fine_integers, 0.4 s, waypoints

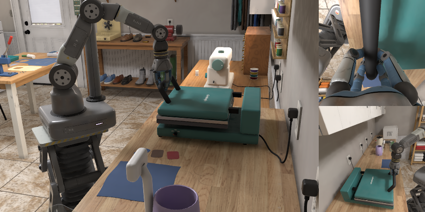R 174 371 184, 5 3 -100, 100 0 5, 7, tips 0 -14 126, 7 0 125, 0 7 125, -10 0 125. Camera 1377 -312 605, -82 45 -34, 49 87 -3
17441,37075,18432,22108,22184,878,700,0,-1361,12562,699,0,12509,0,679,12471,-966,0,12518

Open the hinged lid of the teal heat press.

17432,37135,18383,22086,22186,832,0,0,1839,10362,-3028,0,9116,0,-3022,9071,2570,0,9425
